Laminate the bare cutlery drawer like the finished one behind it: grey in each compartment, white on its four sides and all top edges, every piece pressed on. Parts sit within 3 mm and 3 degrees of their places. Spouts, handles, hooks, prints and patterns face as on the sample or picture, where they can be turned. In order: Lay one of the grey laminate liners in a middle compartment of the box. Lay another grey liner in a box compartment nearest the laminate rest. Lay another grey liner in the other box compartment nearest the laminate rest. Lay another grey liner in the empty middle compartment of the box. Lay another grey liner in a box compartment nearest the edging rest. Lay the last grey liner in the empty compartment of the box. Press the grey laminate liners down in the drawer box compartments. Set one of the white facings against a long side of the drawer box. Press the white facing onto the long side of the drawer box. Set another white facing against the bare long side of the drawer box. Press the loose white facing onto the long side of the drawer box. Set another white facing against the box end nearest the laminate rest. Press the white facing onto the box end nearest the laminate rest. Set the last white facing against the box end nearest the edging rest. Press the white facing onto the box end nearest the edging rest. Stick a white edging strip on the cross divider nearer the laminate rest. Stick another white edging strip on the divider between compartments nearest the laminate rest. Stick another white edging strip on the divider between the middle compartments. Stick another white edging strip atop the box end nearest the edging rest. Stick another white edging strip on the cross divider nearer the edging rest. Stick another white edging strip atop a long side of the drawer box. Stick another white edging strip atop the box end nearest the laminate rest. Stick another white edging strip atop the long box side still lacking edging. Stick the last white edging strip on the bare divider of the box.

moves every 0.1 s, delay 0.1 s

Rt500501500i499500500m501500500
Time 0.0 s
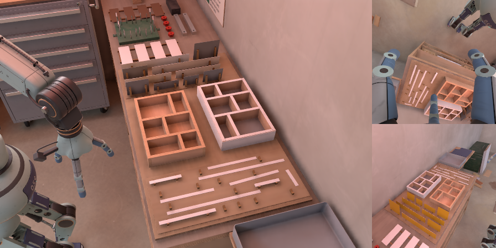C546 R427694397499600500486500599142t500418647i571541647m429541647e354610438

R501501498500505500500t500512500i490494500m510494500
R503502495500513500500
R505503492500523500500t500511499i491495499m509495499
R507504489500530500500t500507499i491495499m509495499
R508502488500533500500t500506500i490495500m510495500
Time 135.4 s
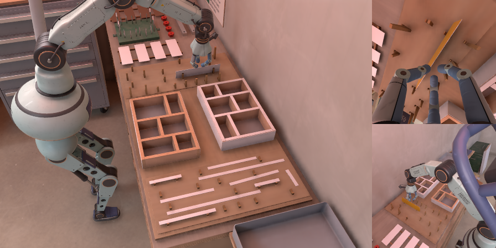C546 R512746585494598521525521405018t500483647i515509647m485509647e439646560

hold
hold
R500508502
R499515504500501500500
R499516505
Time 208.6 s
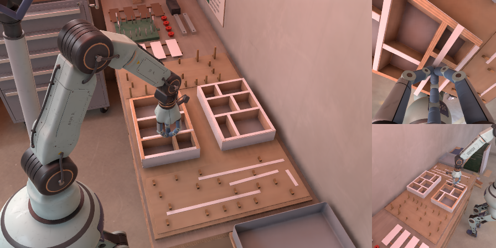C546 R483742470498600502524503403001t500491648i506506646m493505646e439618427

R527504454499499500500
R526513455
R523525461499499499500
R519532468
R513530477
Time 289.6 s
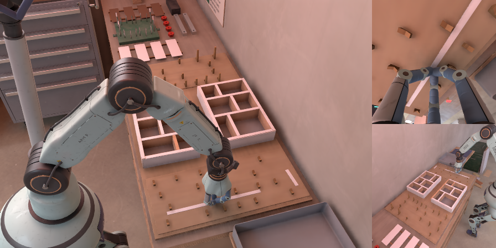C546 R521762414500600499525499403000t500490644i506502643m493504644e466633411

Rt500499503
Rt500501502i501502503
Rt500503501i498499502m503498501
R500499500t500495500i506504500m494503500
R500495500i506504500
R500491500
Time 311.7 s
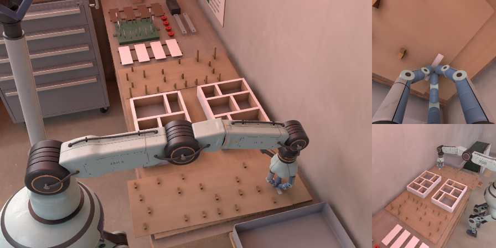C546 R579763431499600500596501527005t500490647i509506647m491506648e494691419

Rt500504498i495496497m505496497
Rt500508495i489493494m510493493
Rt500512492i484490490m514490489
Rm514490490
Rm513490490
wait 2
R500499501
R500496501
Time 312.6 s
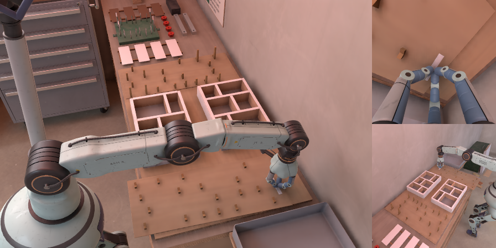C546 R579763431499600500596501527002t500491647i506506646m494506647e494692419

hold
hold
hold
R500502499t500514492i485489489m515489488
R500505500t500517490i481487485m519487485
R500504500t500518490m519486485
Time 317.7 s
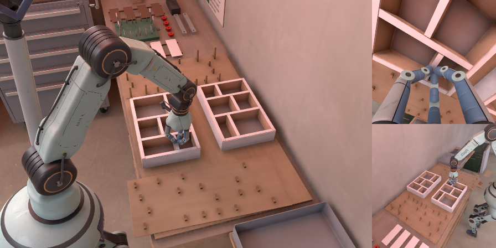C546 R489751472492600497597509523002t500490647i506505646m494505646e448626435

R500504500t500505498
R500502500
R500500500
R500499500i498497498
R500498500m503497498
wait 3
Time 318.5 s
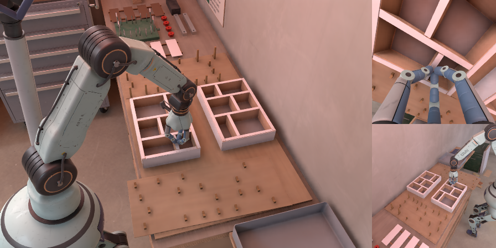C546 R489750472492600497597509523002t500490647i507505646m493505646e448625434

Rt500503498i499498499m501498499
Rt500497499i504501500m495501500
Rt500490499i511505500m489505500
Rt500487500i512507500m488507500
Ri510506501
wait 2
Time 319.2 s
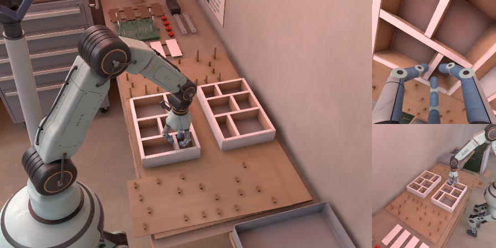C546 R489750472492600497597509523028t500478646i519511646m481511646e448625434

hold
Rm499500500
hold
R501496500
R503490499
R511489493
R524494485500500499500
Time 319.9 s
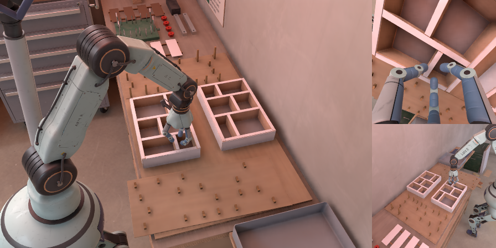C546 R490747471492600497597508524030t500477646i520511647m480511646e447625434

R535499479
R541500476500500499500
R543500475501500498500
R543500474
R543501474500499497500
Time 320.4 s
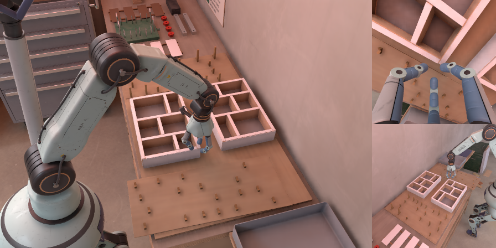C546 R510747459494600499597507524030t500477646i520511647m480511646e454627429

R543503475500499497500
R543504475
R542507475500500498500
R541511476500500497500
R539515478
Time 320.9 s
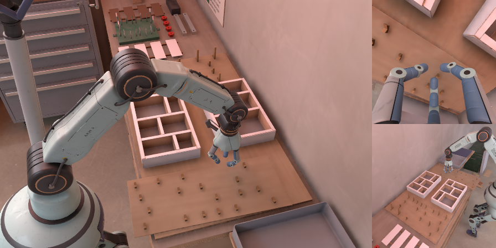C546 R533749445497600499597503524030t500477646i520511647m480511646e466636425

R531515482500500498500
R522513487
R512509493
hold
R501500500
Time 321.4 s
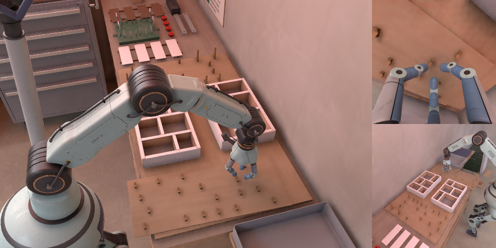C546 R546756438499600499597502525030t500477646i520511647m480511646e475646422

R500500500
hold
hold
hold
R499505500
R498511501
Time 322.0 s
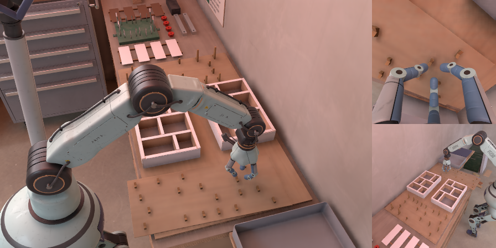C546 R546756438499600499597501525030t500477646i520511647m480511646e475646422

R498514501
R499512501
R499510500
R500509500
R505505501
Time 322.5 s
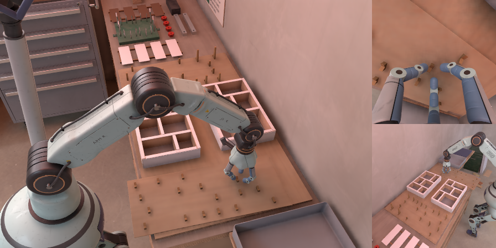C546 R545762438499600499597501525030t500477646i520511647m480511646e477648422

R510502503
R512500504
R512500504
R513500504
R513500504
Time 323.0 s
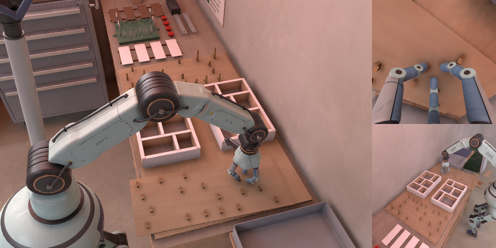C546 R549763439499600499597502525030t500476647i520511647m480511646e479653423

R512501503
R513501503t500502500
R513501503
R513500504
R513501504t500503499
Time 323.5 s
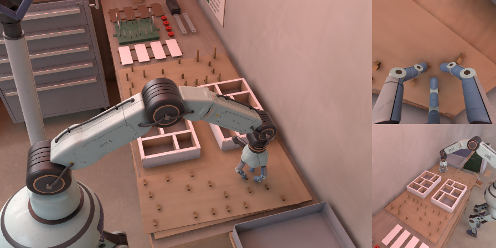C546 R557763441499600499597502524030t500476647i520511647m480511646e483660424

R513501504
R512501503
R511501503
R507501502
R502500501
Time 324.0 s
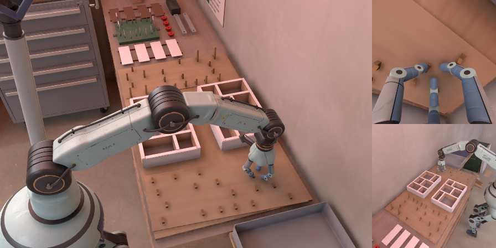C546 R563763442499600499597502524030t500477647i520511647m480511646e486666425

R500496500
R499491500
R499488500t500499500
R499487500
R499488500
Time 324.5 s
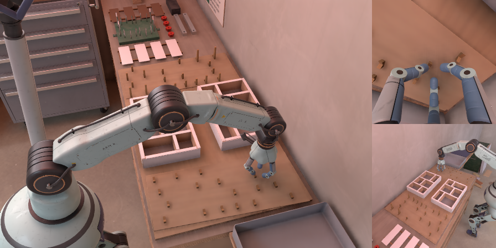C546 R563760443499600499597501524029t500479646i520511647m480511646e485664425

R499490499
hold
R500498500
hold
hold
hold
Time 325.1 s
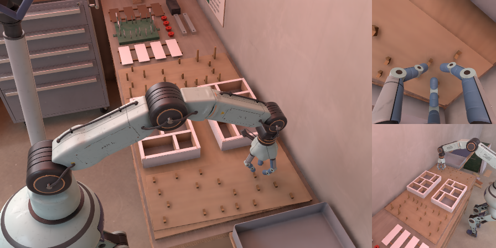C546 R563755443499600499597501524030t500477646i520511647m480511646e484662425

R494491502t500504500i496497500m504498500
R487480504
R479468507t500504500i495497500m504498500
R473462508t500504500i496498500m504498500
R470458509t500502499i496498498m503498498
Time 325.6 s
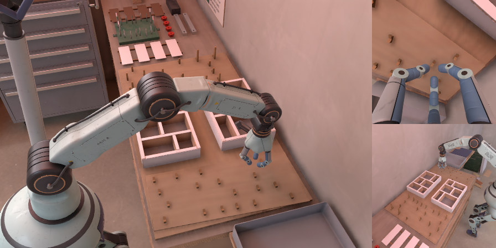C546 R556746445499600499597501525021t500482646i516509647m484510646e480653425

R469459510t500503499i496498498m503498498
R466461512t500501500i498499499m501499500
R462466512t500502500i497499500m502499500
R458474514t500501500i498499500
R454483515t500499501i502501501m498501501
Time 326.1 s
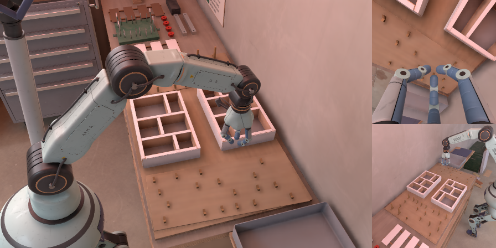C546 R538725451500600499597500524013t500485646i511507646m487507646e463633425

R451490516t500501500i499499500m501499500
R451495516t500500501i503501501m499500501
R450498517
R450500517i502501501
R450501517
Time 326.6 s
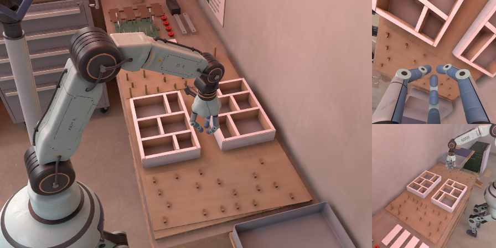C546 R511721460500600499597500524014t500485647i513507646m487507646e445620424

R450501516
R451499516
R455498515501500501500
R465498512
R476498508
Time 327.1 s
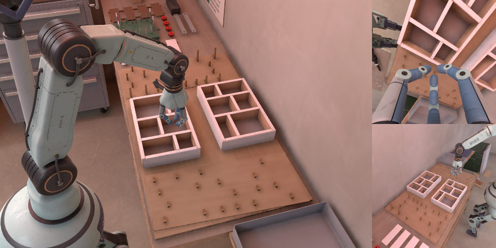C546 R484721470500600499597500525015t500485647i514508647m487507646e429613421

R488498504
hold
hold
hold
Rt500494500i505503500m495503500
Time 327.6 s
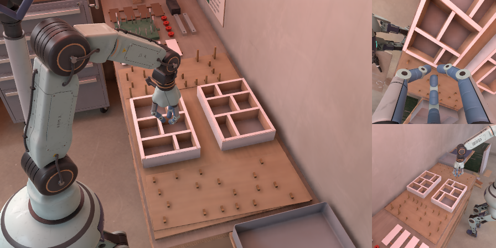C546 R481721471499600500597501525015t500485647i514508647m487507646e428612420

Rt500484500i513508500m489506500
Rt500472500i525515500m477514500
Rt500467500i530518500m471517501
Rt500463500i529517501m464521500
Rt500463500i533519500m466520501
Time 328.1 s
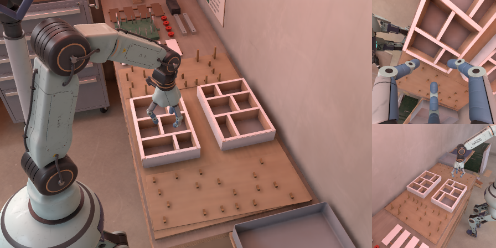C546 R481721471499600500597501525085t500448648i543525648m457525648e428612420

Rt500471499i525514499m475515499
Ri516509499m486508499
Ri507504499m493504499
Rt500498500i505503499m495503499
Rt500501500
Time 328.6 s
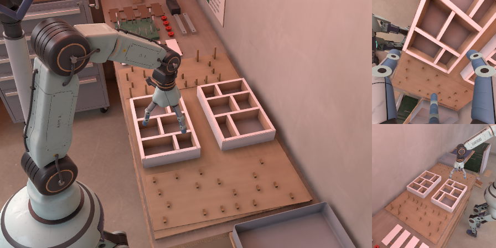C546 R481721471499600500597501525142t500419647i569540647m430540647e428612420

Rt500500501
Rt500499500
hold
hold
hold
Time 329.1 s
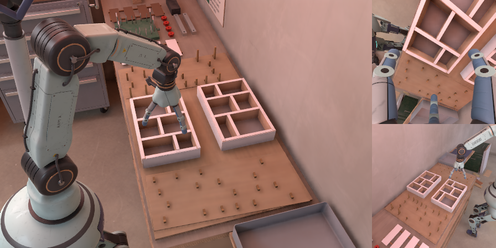C546 R481721471499600500597501525142t500418647i571541647m429541647e428612420

hold
hold
hold
hold
hold
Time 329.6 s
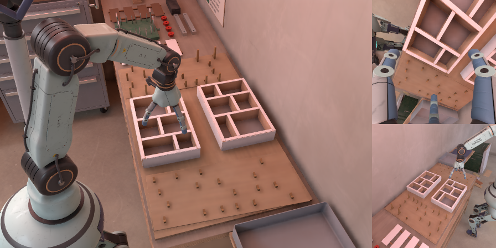C546 R481721471499600500597501525142t500418647i571541647m429541647e428612420

done
